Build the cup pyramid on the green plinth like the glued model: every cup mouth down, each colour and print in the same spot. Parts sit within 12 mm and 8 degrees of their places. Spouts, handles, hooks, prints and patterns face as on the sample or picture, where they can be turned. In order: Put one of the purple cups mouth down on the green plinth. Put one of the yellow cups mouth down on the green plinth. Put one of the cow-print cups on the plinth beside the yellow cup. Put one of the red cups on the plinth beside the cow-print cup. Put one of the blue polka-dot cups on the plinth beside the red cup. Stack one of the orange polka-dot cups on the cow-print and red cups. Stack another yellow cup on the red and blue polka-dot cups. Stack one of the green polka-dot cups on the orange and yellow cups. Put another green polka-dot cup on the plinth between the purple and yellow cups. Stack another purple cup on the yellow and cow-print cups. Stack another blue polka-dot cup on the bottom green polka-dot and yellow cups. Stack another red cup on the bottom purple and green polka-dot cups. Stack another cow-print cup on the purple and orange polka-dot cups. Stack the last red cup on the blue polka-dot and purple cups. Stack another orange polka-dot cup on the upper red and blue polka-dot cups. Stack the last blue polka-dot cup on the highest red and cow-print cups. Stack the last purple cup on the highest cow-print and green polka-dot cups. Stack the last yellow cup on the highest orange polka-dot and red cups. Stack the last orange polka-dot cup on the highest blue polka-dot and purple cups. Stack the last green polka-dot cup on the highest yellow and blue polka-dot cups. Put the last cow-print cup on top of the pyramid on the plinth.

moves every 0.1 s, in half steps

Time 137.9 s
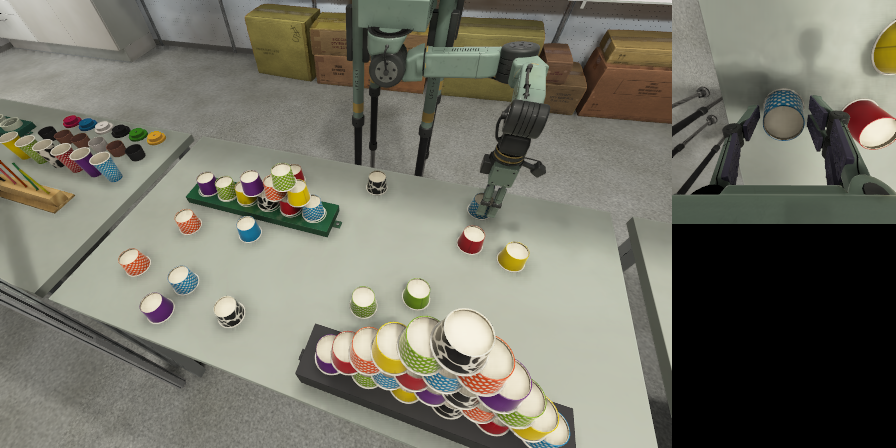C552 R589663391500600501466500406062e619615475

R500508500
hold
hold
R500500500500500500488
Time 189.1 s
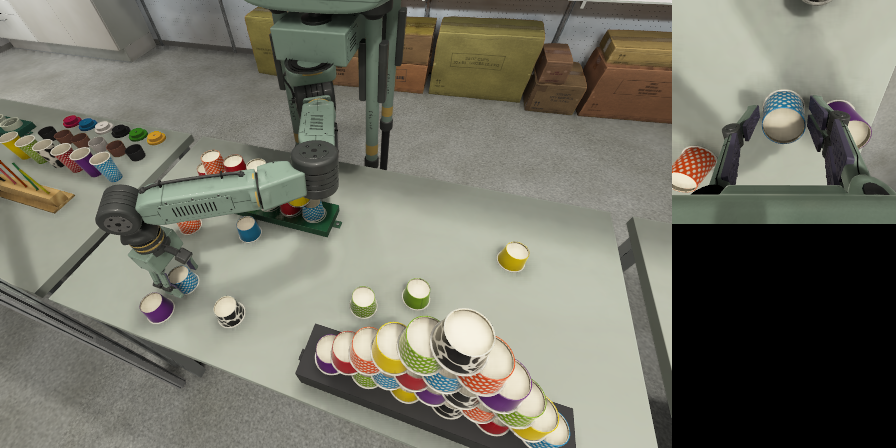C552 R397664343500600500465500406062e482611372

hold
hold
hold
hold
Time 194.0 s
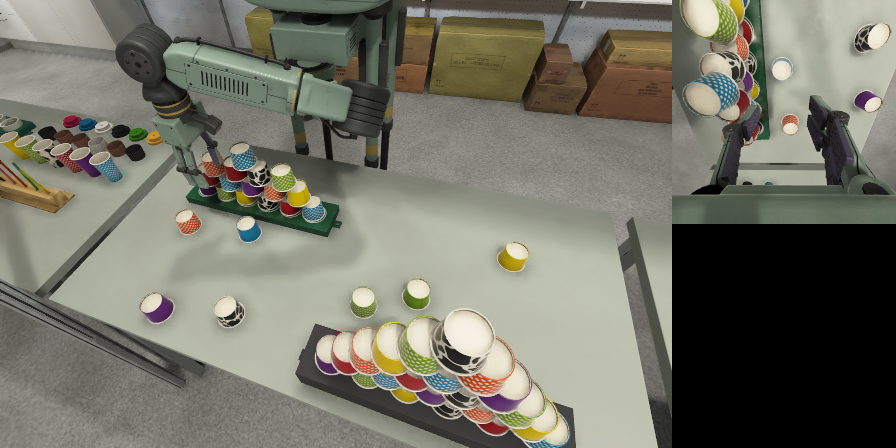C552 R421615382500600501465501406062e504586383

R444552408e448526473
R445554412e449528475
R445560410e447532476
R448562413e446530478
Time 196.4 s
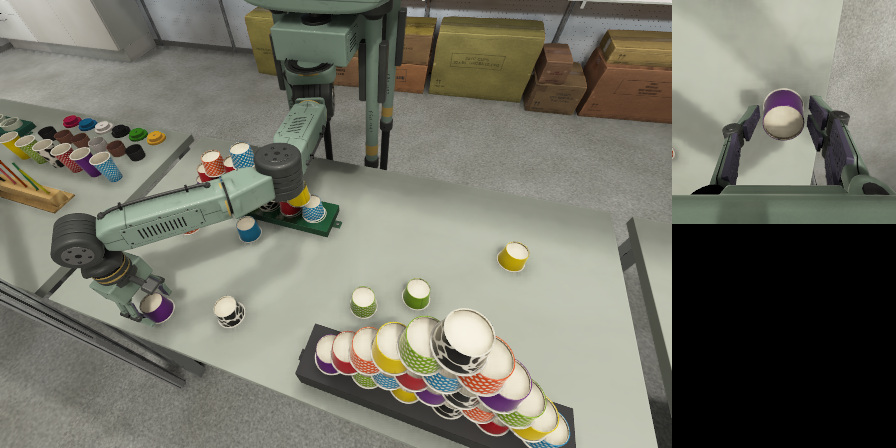C552 R386663326500600500466500406062e463612373

R500508500
R500504500
hold
R500500500500500500488
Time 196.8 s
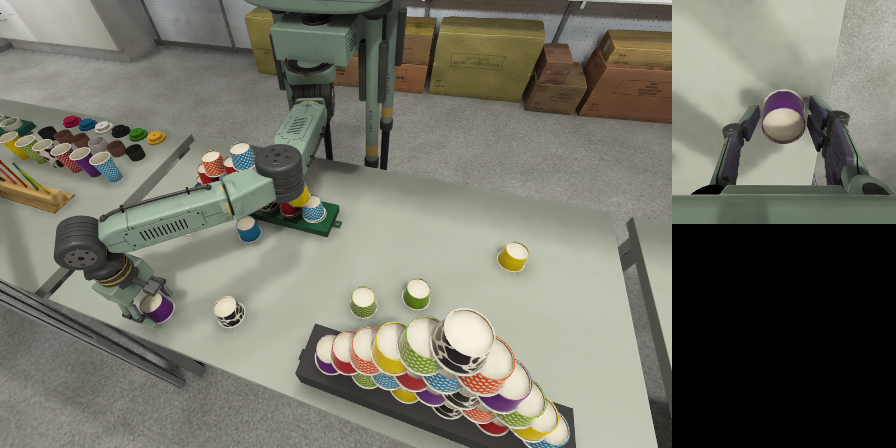C552 R386664326500600500466500406062e463613372

hold
hold
hold
hold
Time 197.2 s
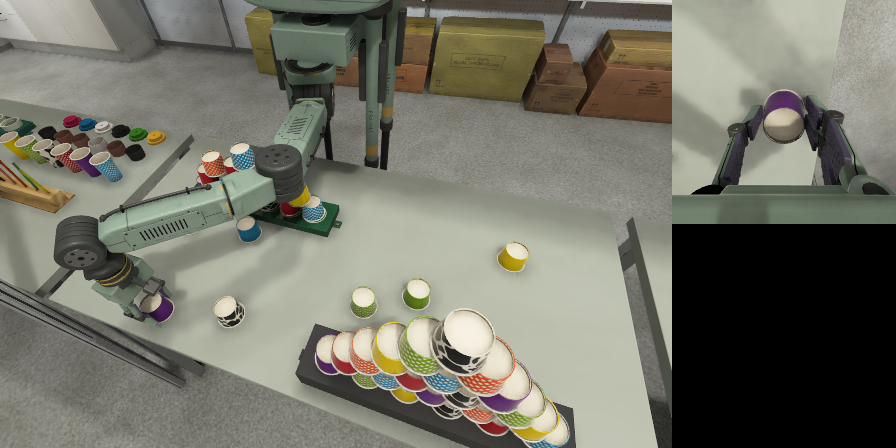C552 R386664326500600500466500406054e463612372

hold
R500500500
R500492500
R501482504e503486501
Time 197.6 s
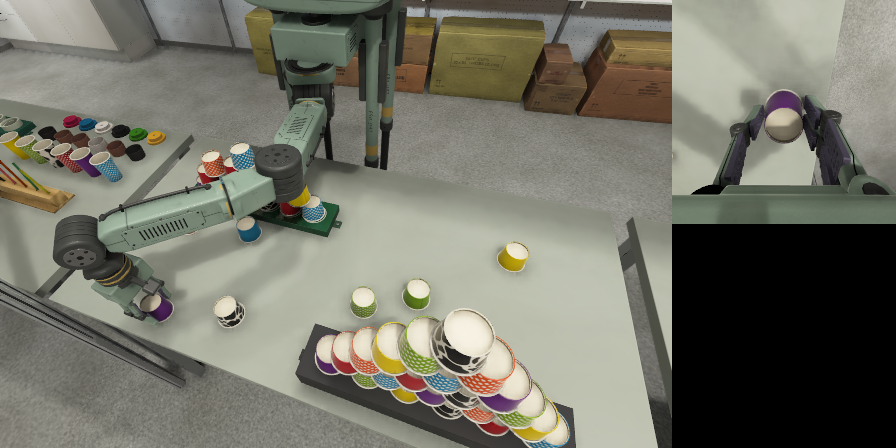C552 R386664326500600500466500406050e463612373

R515468516e522474500
R530458531
R550450549
R562444564
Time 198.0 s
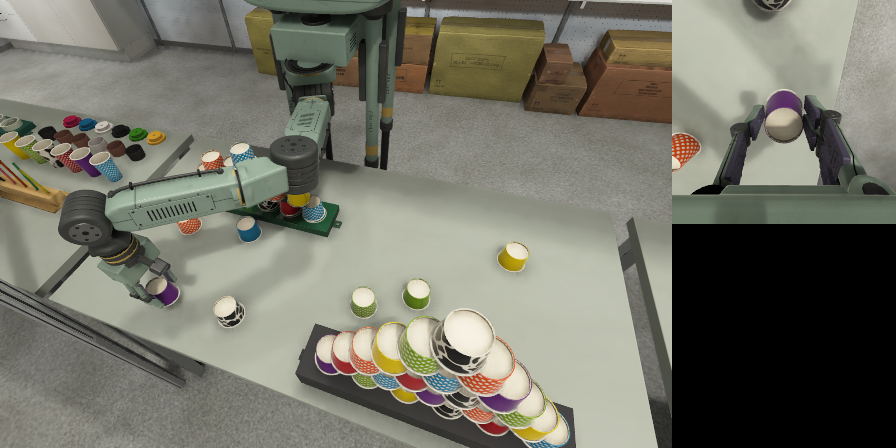C552 R394654334500600499466499406050e472607372

R571440571e591468507
R570440573e587466513
R573444574e582468517
R575444575e582472521
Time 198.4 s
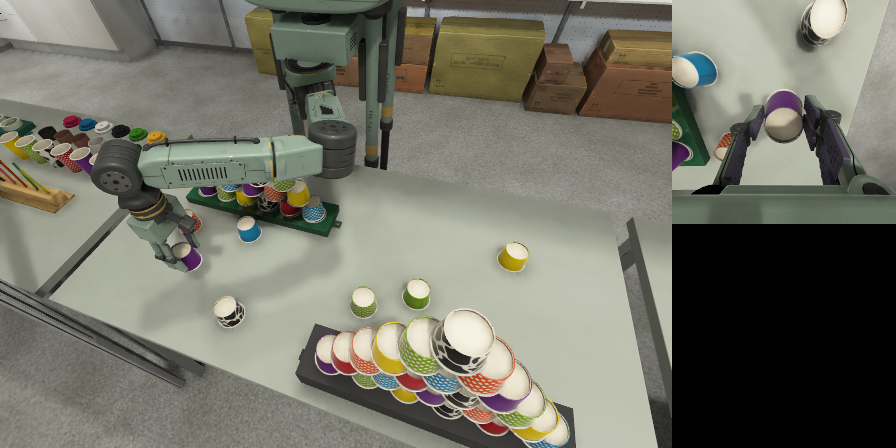C552 R408642349499600499466499406050e491601375

R573446574e577474525
R574446576e574474529
R574446578e573476531
R574446578e570478535
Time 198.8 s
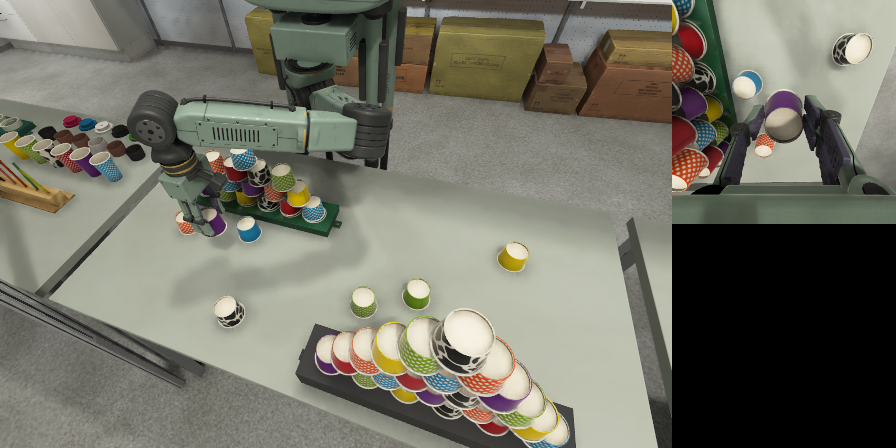C552 R421633362499600499466498406050e507595381

R572450579e567480538
R576452582e568484540
R575454584e566486542
R573460585e564484548
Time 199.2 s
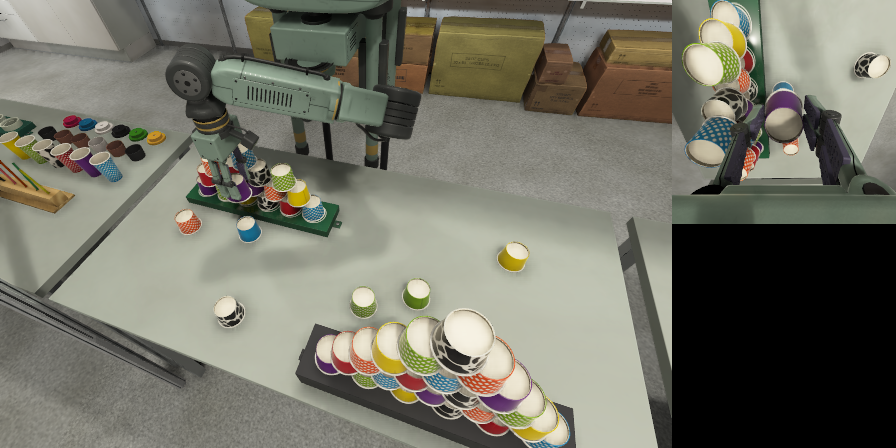C552 R438622381499600499466498406050e521592389

R571470586e570468567
R563480582e566470568
R551490572e551488551
R536500557e532502530
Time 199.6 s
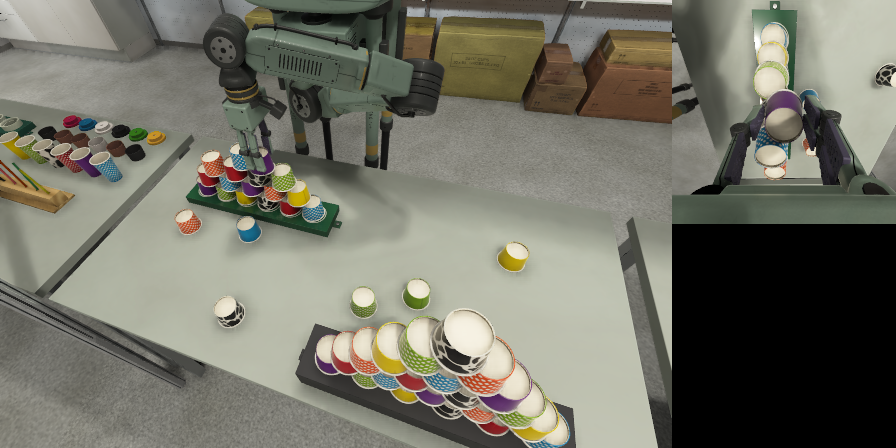C552 R450618397499600499466498406050e534587402

R519506531
R507508512
hold
hold
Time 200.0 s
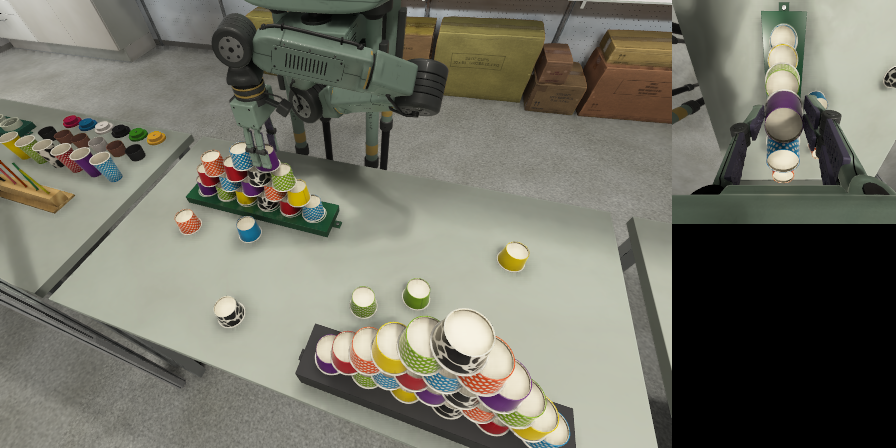C552 R451620399500600499466499406050e537589403

hold
hold
R500508500
R498518501
R498518501
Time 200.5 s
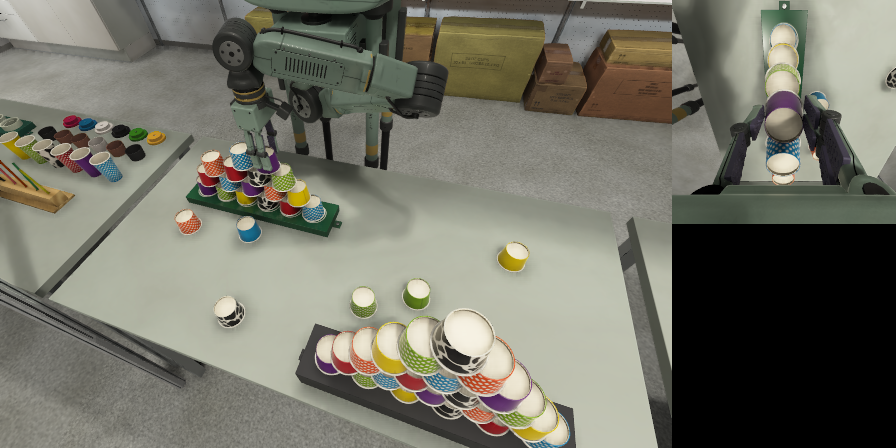C552 R451622400500600500466500406050e537589403

R500512500502500499512
hold
hold
hold
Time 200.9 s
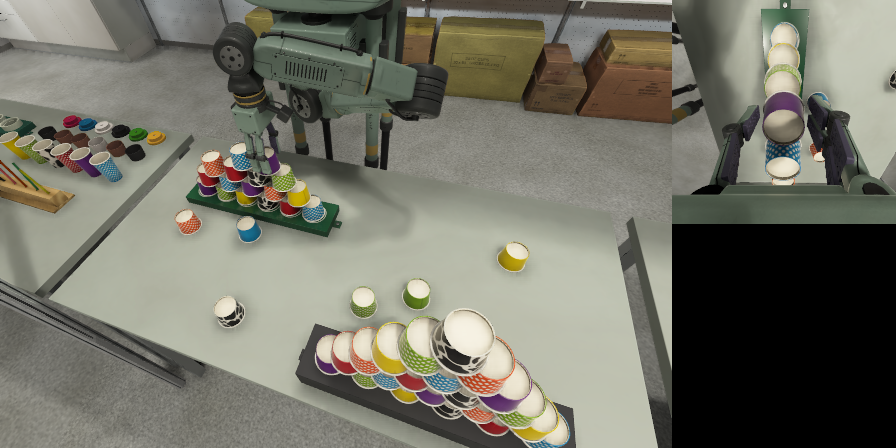C552 R451623399500600500466500406062e537590403

R500496500
R500476500
R502458499
R517456493e505486513
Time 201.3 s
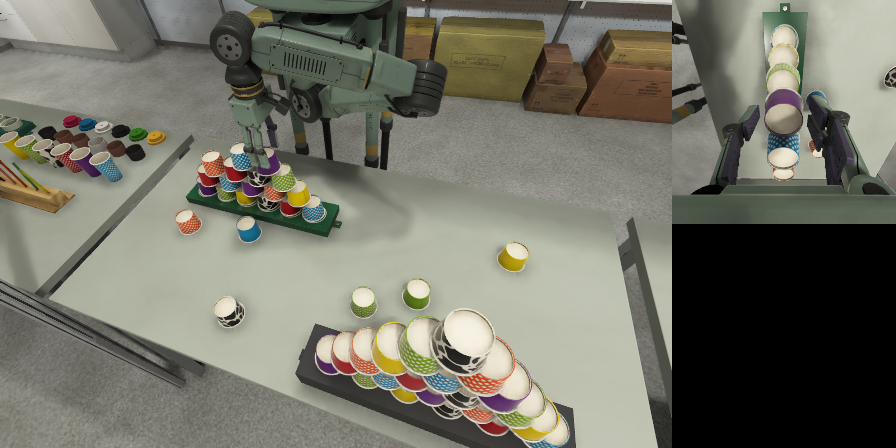C552 R452617399500600500466500406062e536588403

R536466488e520496524
R559482481e543500549
R572496475e555508562
R585508470e561504583
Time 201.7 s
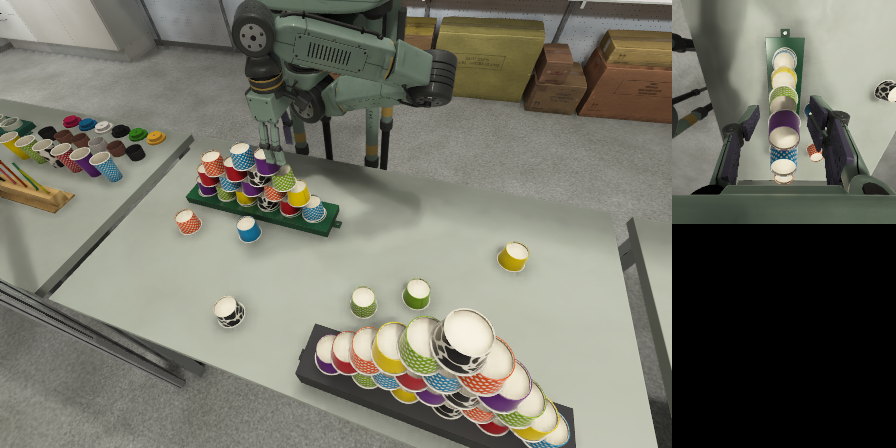C552 R462614396500600501466500406062e544588411

R596514466e563502598
R604520465e556504602
R606524464e546500604
R606530464e537506593
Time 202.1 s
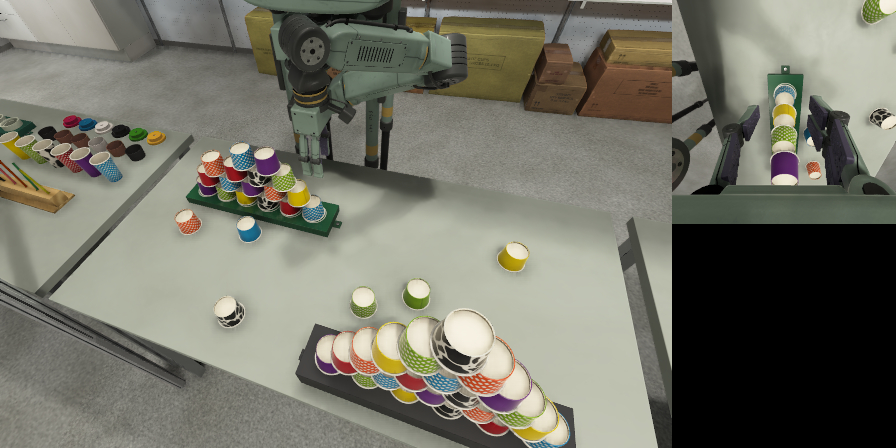C552 R485619388499600501466501406062e555589432

R608532463e529508583
R608532463e526516569
R606532464e516508562
R606534464e512504556
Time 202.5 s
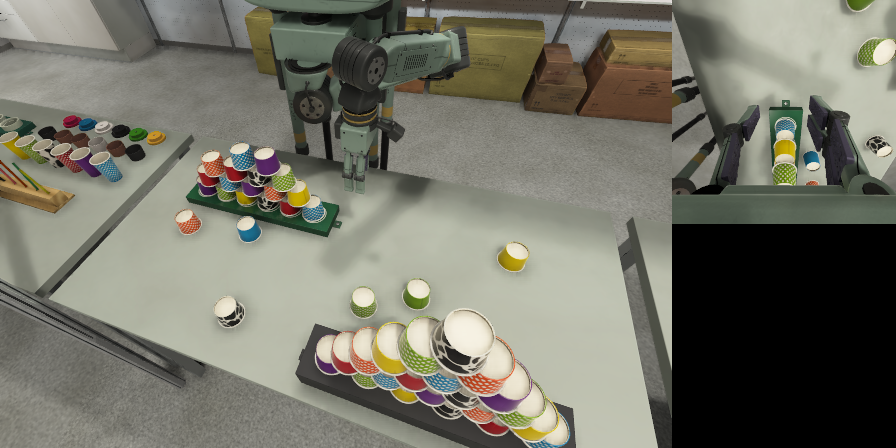C552 R508625381499600501466501406062e560592447

R608536463e512516540
R607534461e508512531
R605534462497500499500e504504526
R607534461e505508517
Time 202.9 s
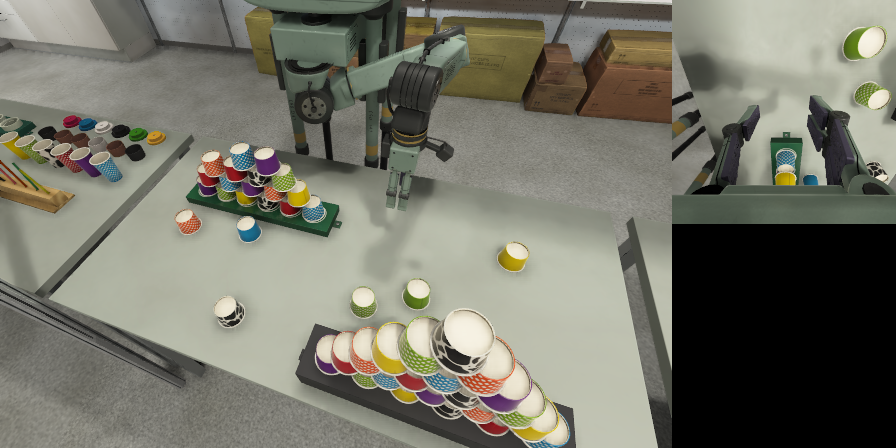C552 R527632374499600501466501406062e562594454

R604534463e507522501
R605536462e508528493
R605536462e507528486
R605534462e505524481
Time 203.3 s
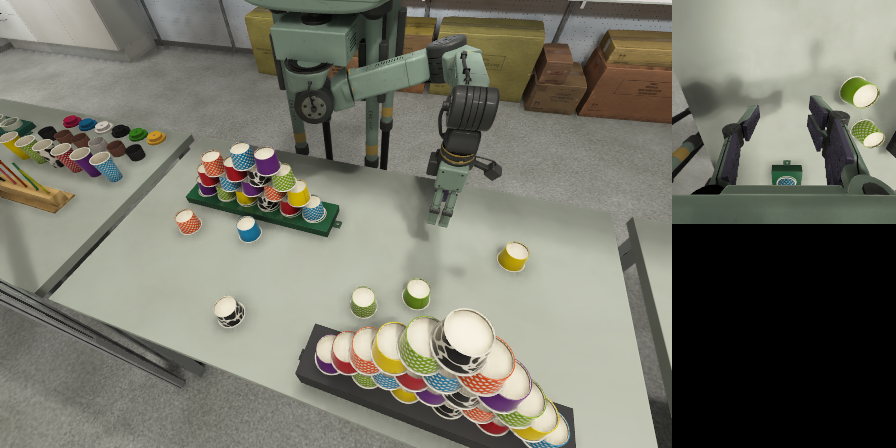C552 R552640366499600501466500406062e563599454

R605534460e503524475
R603534461e501522471
R605536460e500520461
R601534462e497518456
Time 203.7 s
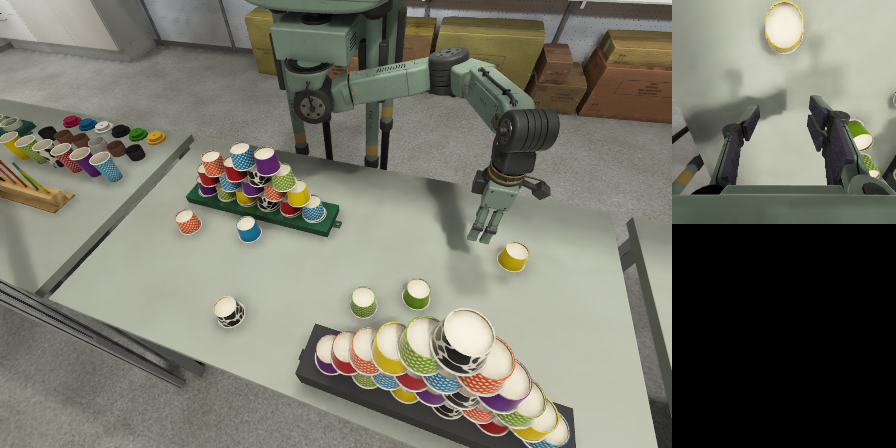C552 R574647359499600501466500406062e564603448

R597534461e494518453
R589532464499502496500
R578530469
R564524472
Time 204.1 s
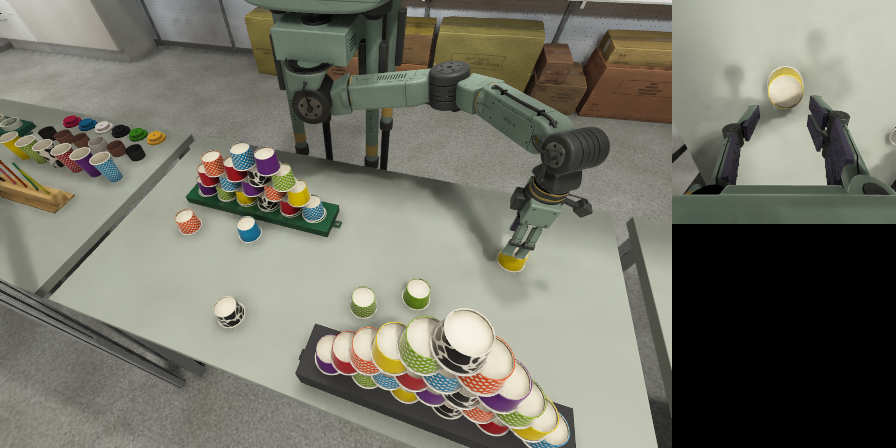C552 R592653353499600501466500406062e562607438

R548520479
R525514486
R503508492
R496504495
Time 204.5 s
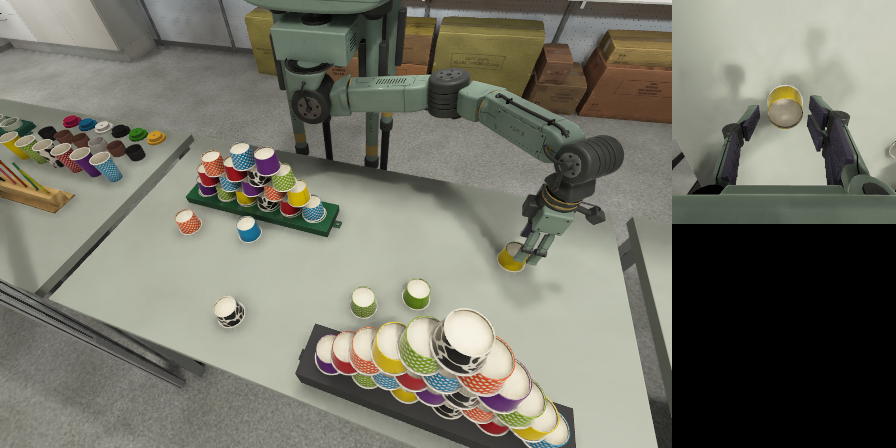C552 R597656351500600500465500406062e561609433

hold
hold
hold
R499508498
R499518496
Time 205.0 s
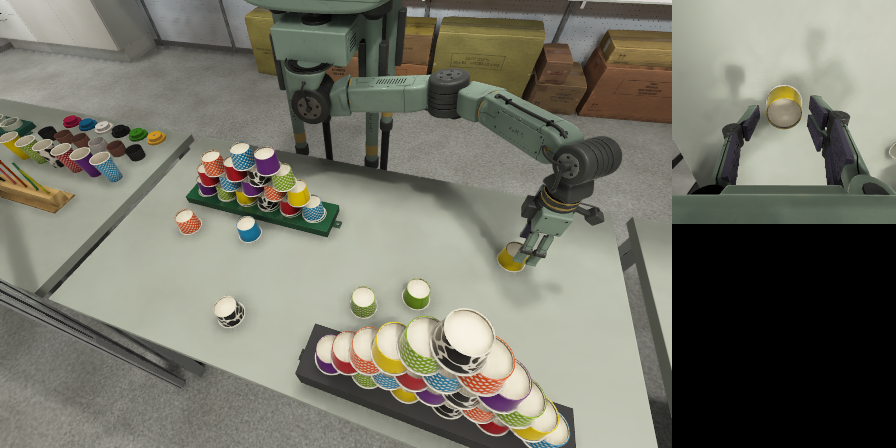C552 R597656351500600500466500406062e561610433

R499528496500498500500
R499530498e503508501
R500528500
R500520500
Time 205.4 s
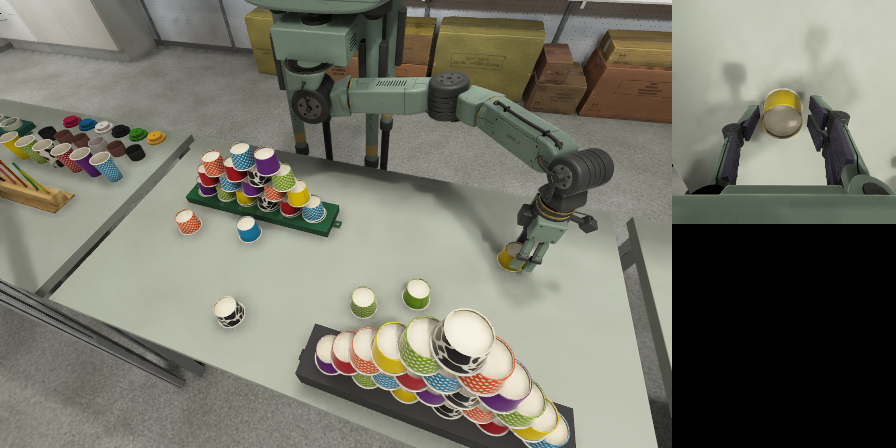C552 R596662351500600500466500406062e562612433

R500514500
R500508500
hold
hold
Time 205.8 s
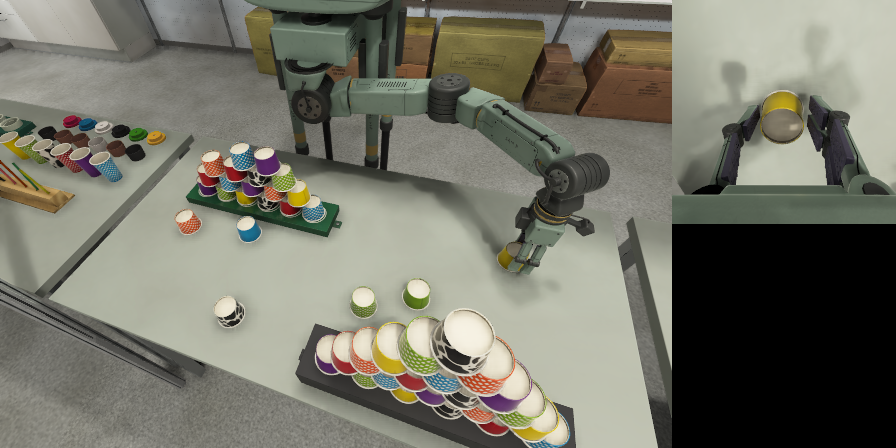C552 R596664351500600500466500406062e562613433

R500500500500500500488
hold
hold
hold
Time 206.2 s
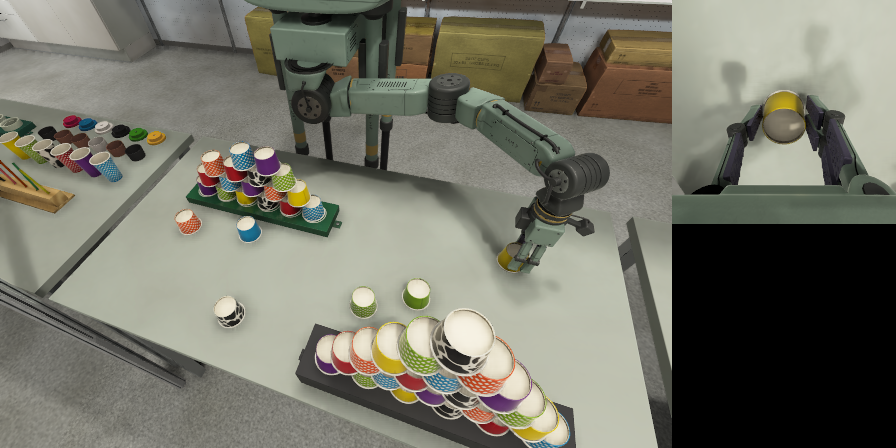C552 R596664351500600500466500406054e562613433

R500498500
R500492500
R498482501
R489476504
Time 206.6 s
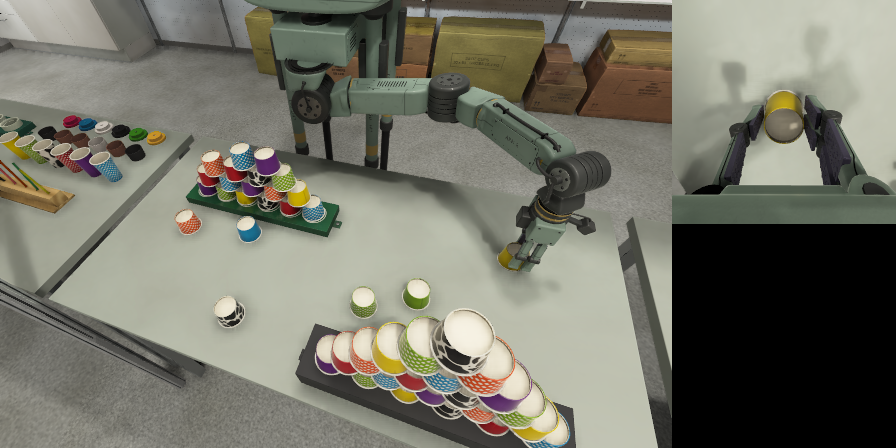C552 R596663351500600500466500406051e562612433

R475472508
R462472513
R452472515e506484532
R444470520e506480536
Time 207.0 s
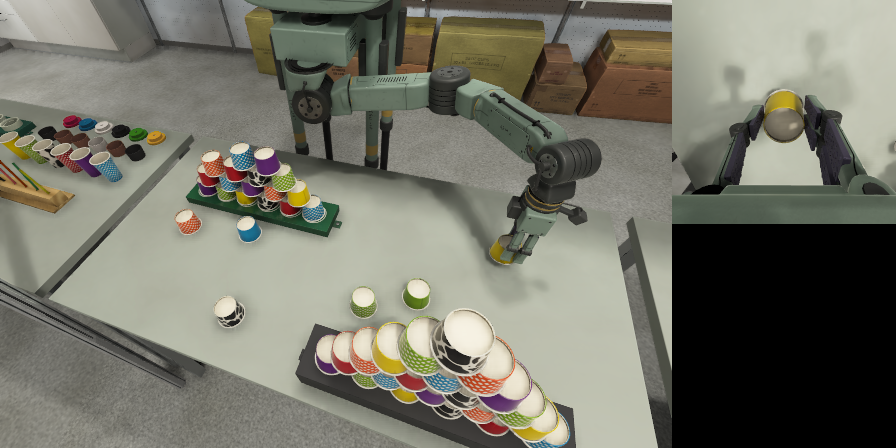C552 R591657352501600500466500406051e563610438

R437470521e505482535
R430468524e504482533
R425468523501500502496e503482533
R422466525501500502509e501482530
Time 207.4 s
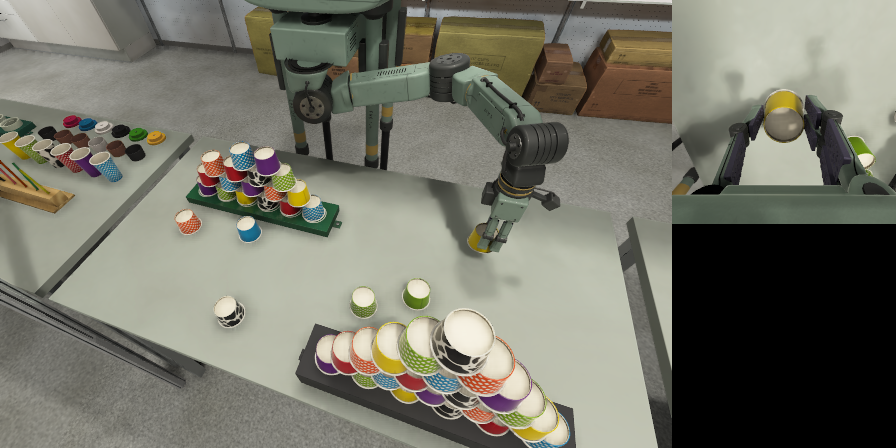C552 R575650358501600500466500406051e564606446

R420466526e500482528
R418466526e500482526
R418466526e498480522
R416466527e497478519
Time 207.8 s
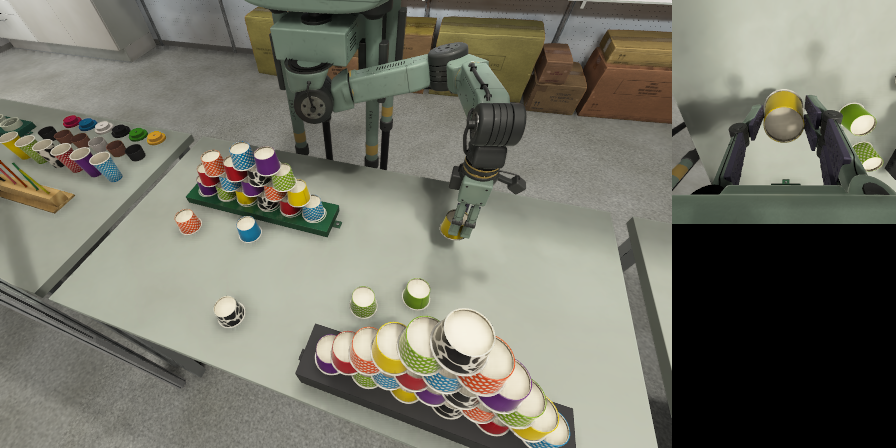C552 R561644362501600500466500406052e564601451

R412464529e496480512
R412464529e496480510
R412464527e494476507
R412464527e493474503
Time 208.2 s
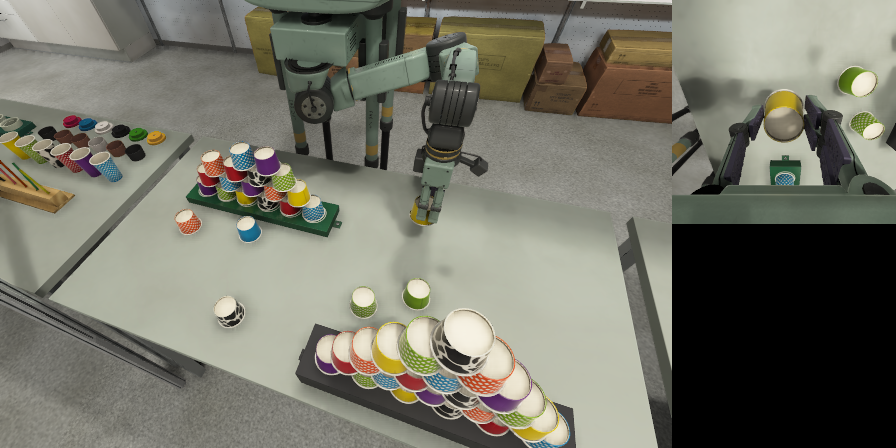C552 R543637368501600500466500406052e563597454

R410464527e491472499
R412464529e488468496
R408462528e487466494
R410462527e487468490
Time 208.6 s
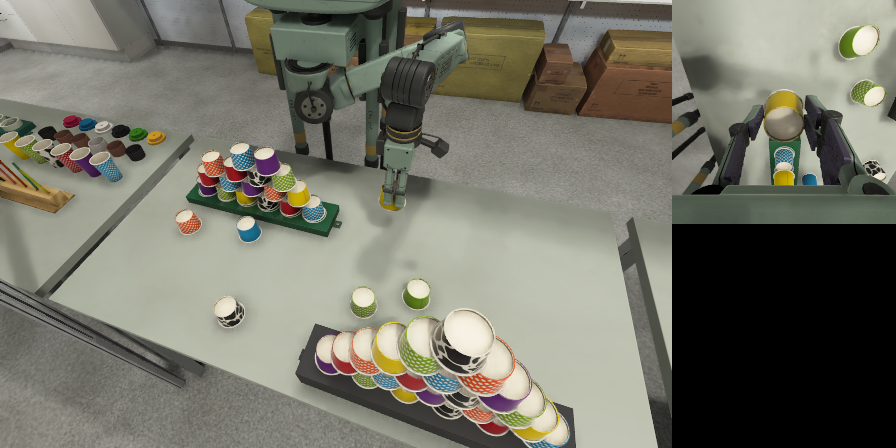C552 R525630374501600500466500406052e560590453

R408462528e489478478
R409462530e491486471
R409464530e491492461
R408462528e489494451
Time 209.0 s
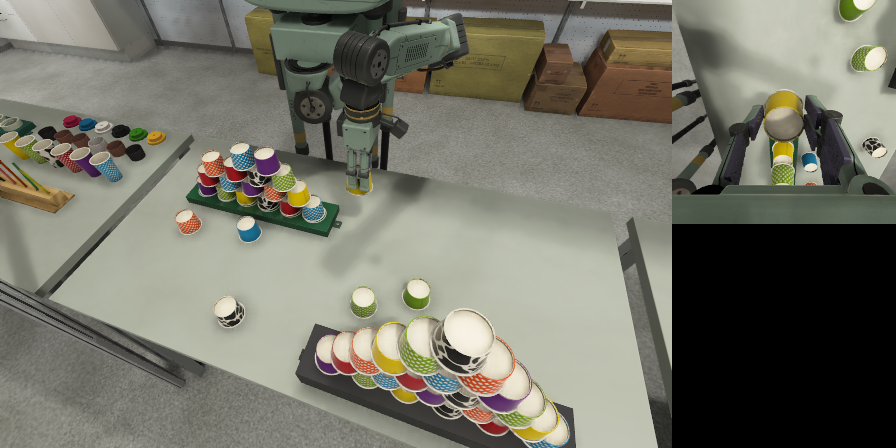C552 R507622380501600500466500406052e558586448

R406462529e485494441
R404464530e479490437
R405466532e475494428
R407466531e470498419
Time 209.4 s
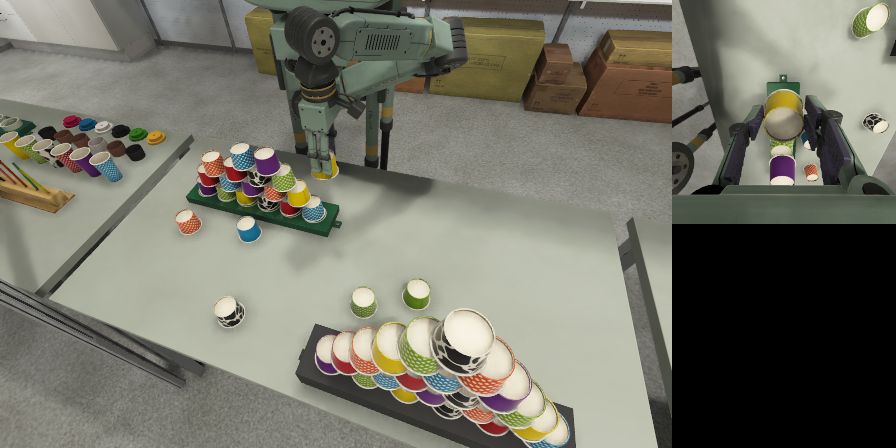C552 R487614386501600500466500406052e554584435

R407468531e462500412
R405470532e455492415
R406474533e448482424
R402476535e439480423
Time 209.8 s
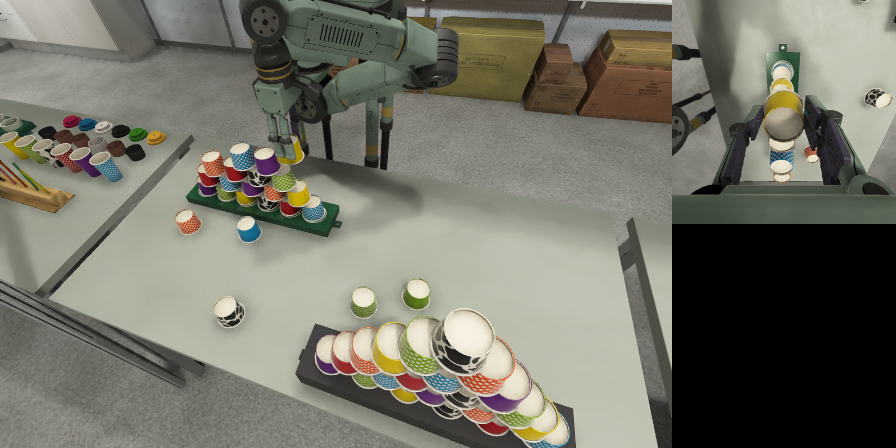C552 R466607393501600500466500406052e544582418

R402480535e431476429
R406484533e431464450
R406488533501500502500e427466452
R408494535e422480445
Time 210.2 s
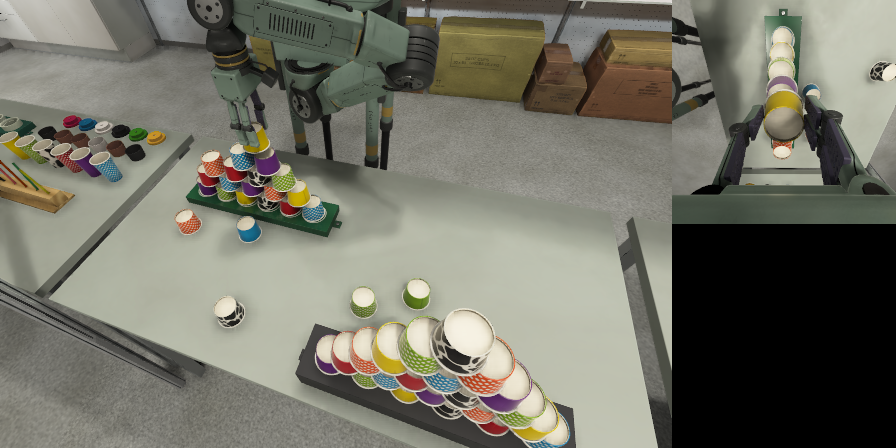C552 R446604400501600500466500406052e530575406

R409498532e414496435
R419506528e419502444
R425510528e421506448
R433518527e428510454
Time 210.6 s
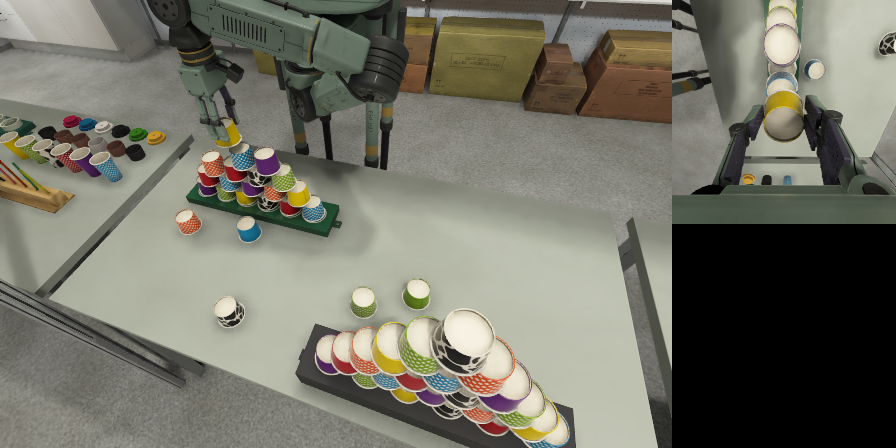C552 R429604407501600500466500406052e512574394

R442528523e435522455
R461542516e456526466
R476550510e478522478
R489552504e497518488
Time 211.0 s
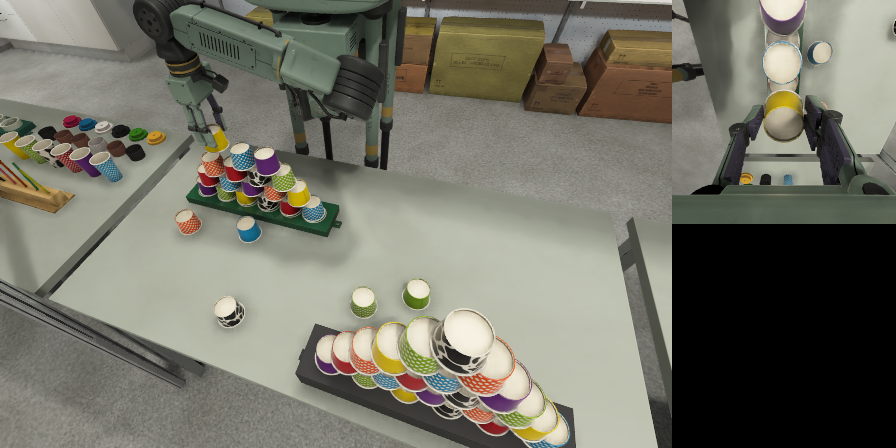C552 R420612410501600500466500406052e502578387

R497546503
R501534502
R500518500
hold
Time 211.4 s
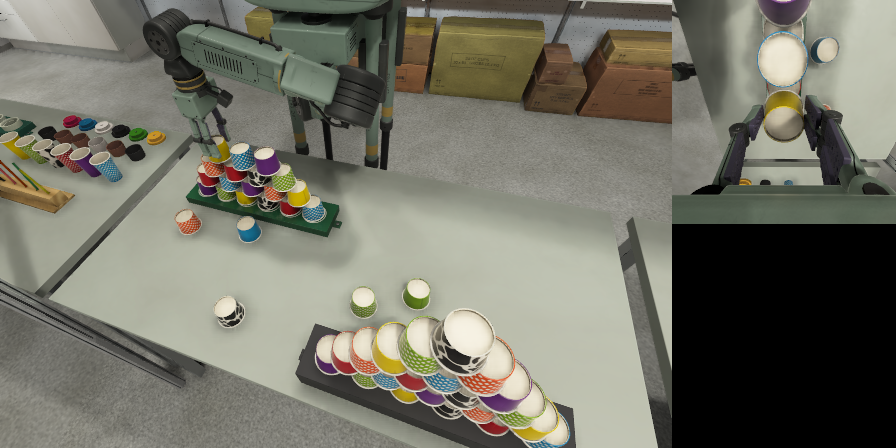C552 R419619411500600500466500406052e503581386

hold
hold
R500510500
R499518503
R499518503
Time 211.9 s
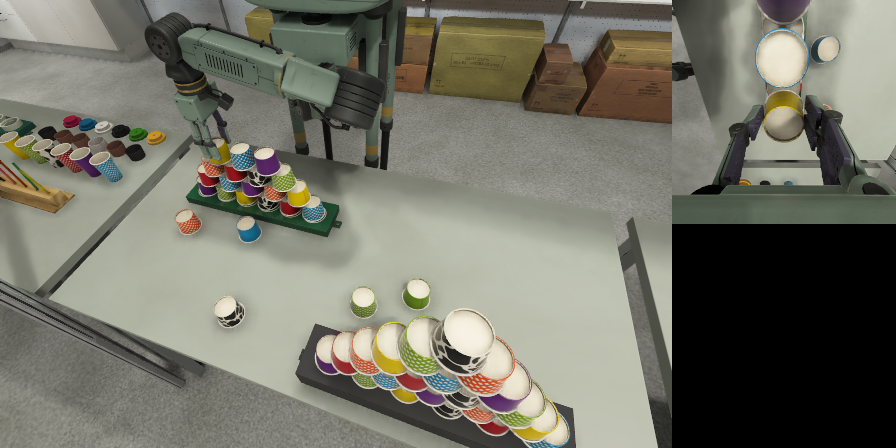C552 R419621411500600500466500406052e503582385

R500510500500500500510
R500508500
hold
hold
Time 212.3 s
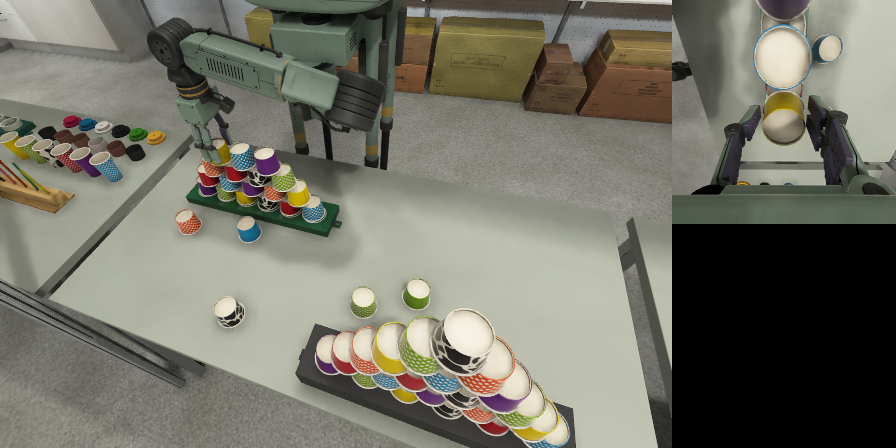C552 R419623411500600500466500406062e503582385

R500494500
R500476500
R497456499e493480509
R481454497e478472509
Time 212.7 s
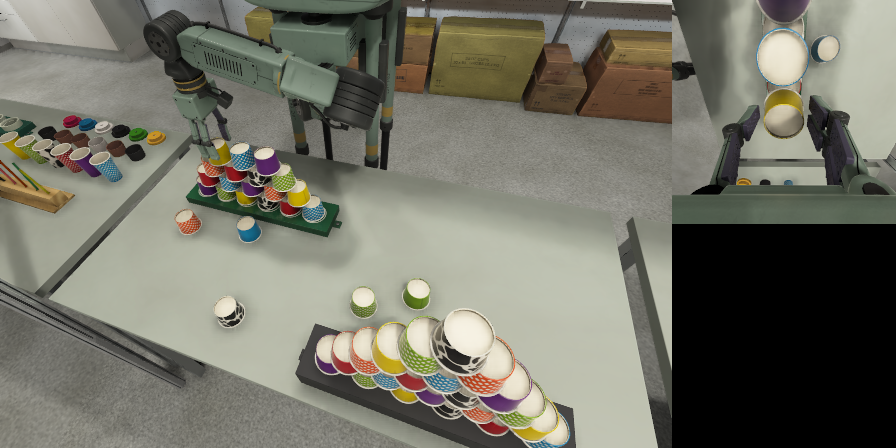C552 R419619411500600500466500406062e502581386

R460462492e458476502
R440484485e432502482
R428504477e422518473
R425530470
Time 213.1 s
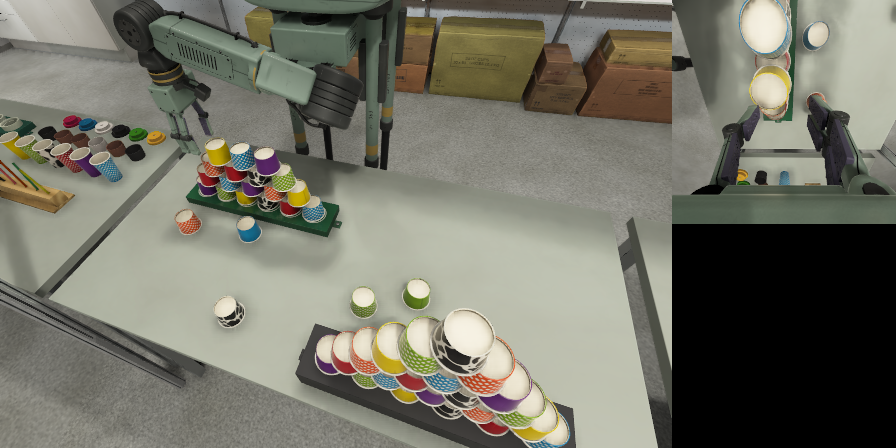C552 R408614408500600500466500406062e490580383

R429550464
R439568460
R444584456e465536482
R454594456e475540482
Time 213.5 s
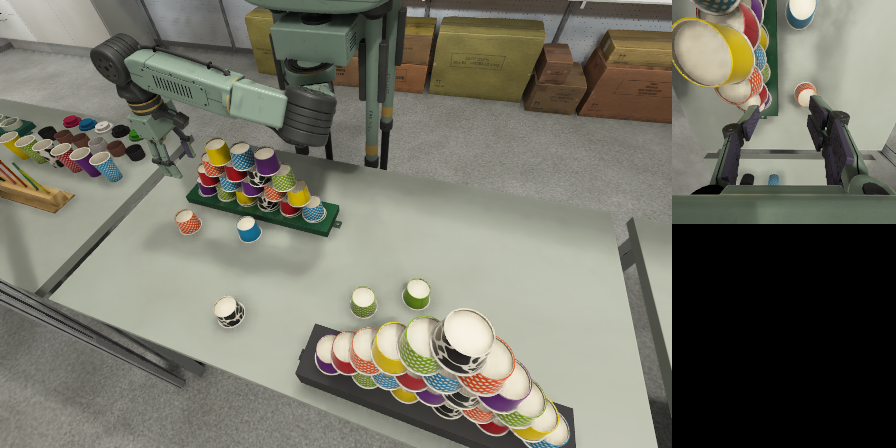C552 R395627400501600501466501406062e480586379

R463600457e483548479
R473598459e488548481
R479594463e491548484
R484580472e495540487
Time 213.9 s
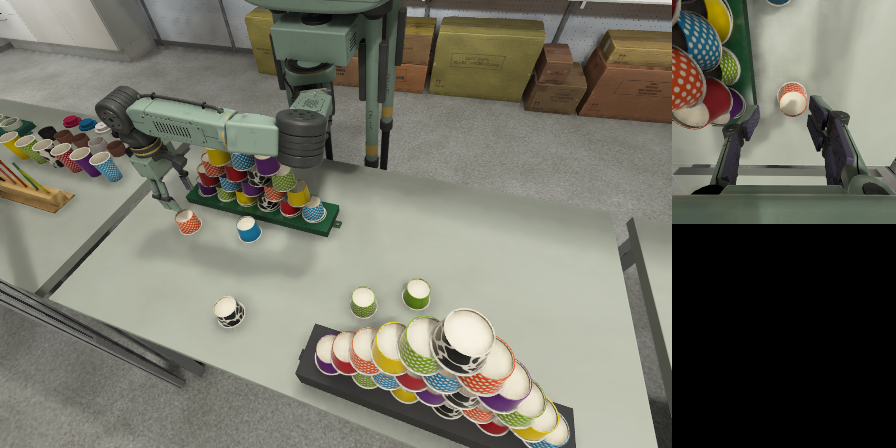C552 R388647392501600500466501406062e476595375

R489562478e496532491
R493540488e498518494
R497518497
hold
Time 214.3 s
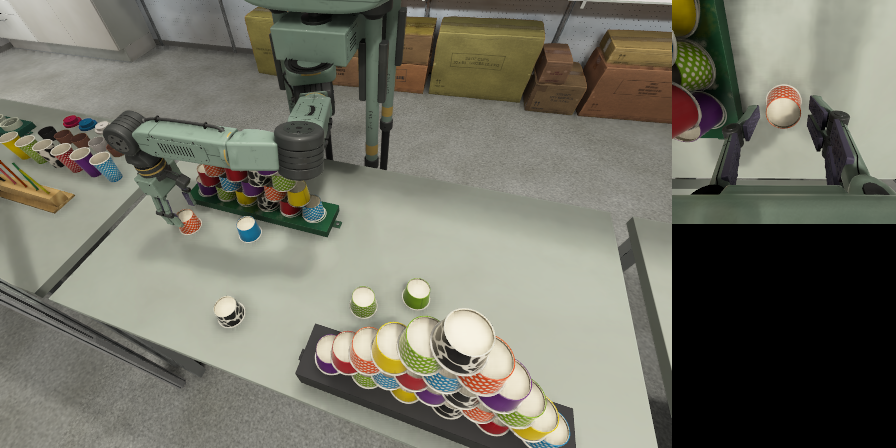C552 R387656389500600500466500406062e475599374

hold
hold
R500510500
R500518500
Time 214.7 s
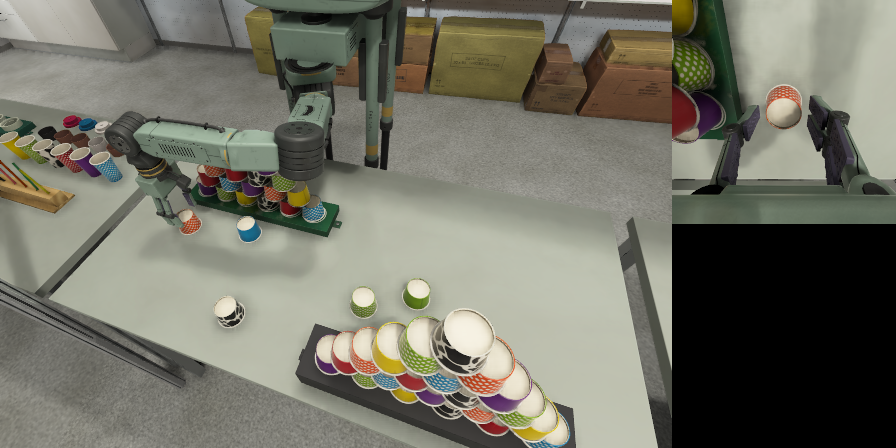C552 R387657389500600500466500406062e476600374

R501528502
R502530499
R500526500
R500520500
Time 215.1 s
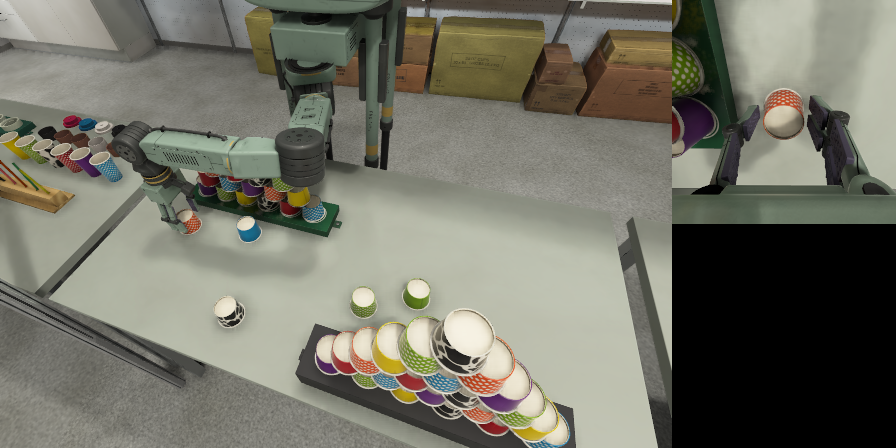C552 R387662389500600500466500406062e476603373

R501514502
R500510500
hold
hold
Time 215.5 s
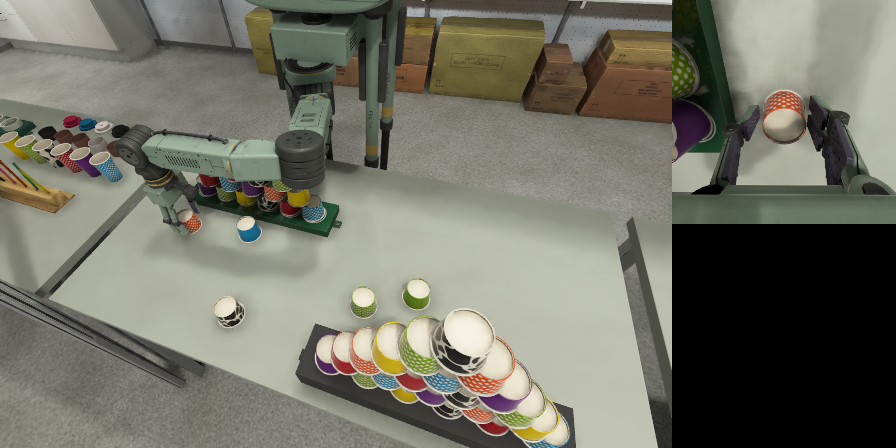C552 R387664389500600500466500406062e476604373

hold
R500498500500500500488
hold
hold
hold
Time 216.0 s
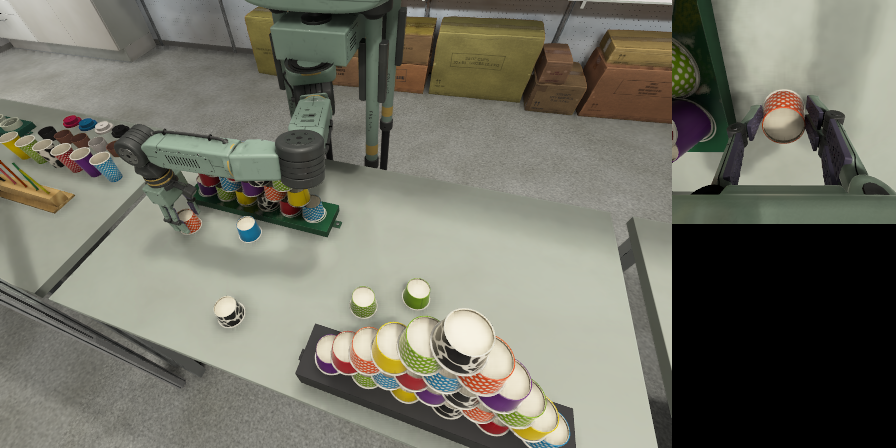C552 R387664389500600500466500406054e475604373

hold
hold
R500496500
R500488500
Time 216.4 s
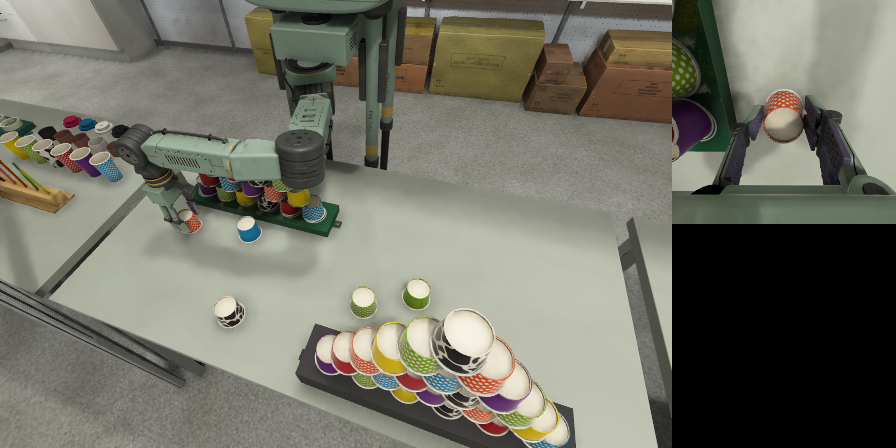C552 R387663389500600500466500406051e475604373

R506472500e506482504
R517454500e516474507
R528434500e530464510
R539420500
